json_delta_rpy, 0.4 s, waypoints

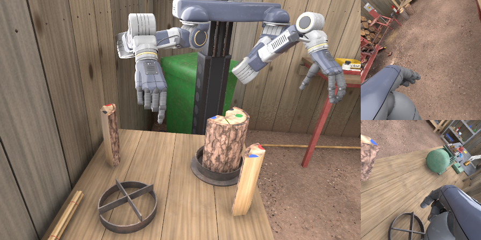R 541 -476 287, 0 0 -100, 100 2 0, 44, tips 15 6 125, 15 87 125, 6 44 74, -10 40 66, -21 39 60. L 542 78 303, 0 0 -100, -99 -17 0, 96, tips 15 12 123, 21 -106 124, 4 -106 125, -13 -107 122, -28 -104 102. Base. Camera 1109 -599 586, -83 28 -48, 29 95 5

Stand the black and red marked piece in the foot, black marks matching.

{"right": {"position": {"x": -58.7, "y": -41.1, "z": -9.6}, "rotation": {"roll": 0.0, "pitch": -0.1, "yaw": -36.3}, "thumb": {"thumb_x": 0.1, "thumb_y": -0.6, "thumb_z": 0.0}, "index": {"index_x": 0.0, "index_y": 0.2, "index_z": 0.0}, "middle": {"middle_x": 0.0, "middle_y": 0.1, "middle_z": 0.0}, "little": {"little_x": 0.7, "little_y": 0.1, "little_z": -0.6}}, "left": {"position": {"x": -0.1, "y": -0.4, "z": -0.2}}, "base": {"forward": 0.0, "left": 0.1, "turn_left": 0.0}}
